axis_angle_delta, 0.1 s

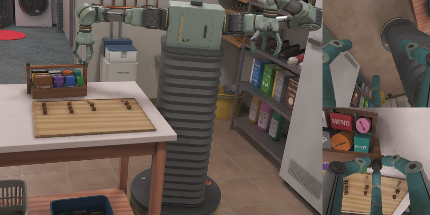R 145 -536 1038, 0 0 -100, 1 100 0, 24, tips 0 -20 147, 18 10 147, -17 10 147. L 368 286 1214, 0 0 -100, 34 -94 0, 92, tips 0 53 146, 47 -27 147, -46 -27 147. Base. Camera 2229 -213 1648, -93 3 -37, 0 100 8

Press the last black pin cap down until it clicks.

right position: 0.0 0.0 -0.2; gripper: 2.4; thumb: 0.0 0.0 0.0; index: 0.0 0.0 0.0; middle: 0.0 0.0 0.0
left position: 0.0 0.0 0.0; gripper: 9.2; thumb: 0.0 -0.1 0.0; index: 0.0 0.0 0.0; middle: 0.0 0.0 0.0
base: 0.0 0.0 0.0
